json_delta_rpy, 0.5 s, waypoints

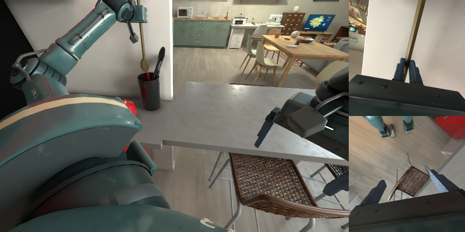R 348 54 1174, 0 0 -100, 0 100 0, 110. L 403 750 1341, 67 70 -26, -72 69 1, 13. Camera 80 68 1412, 46 61 -64, 80 -60 0

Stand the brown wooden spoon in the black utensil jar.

{"right": {"position": {"x": 0.0, "y": 0.0, "z": 0.1}}, "left": {"position": {"x": -0.1, "y": -0.2, "z": -134.0}, "rotation": {"roll": -0.3, "pitch": 0.2, "yaw": 0.0}, "grip": 0.00}}
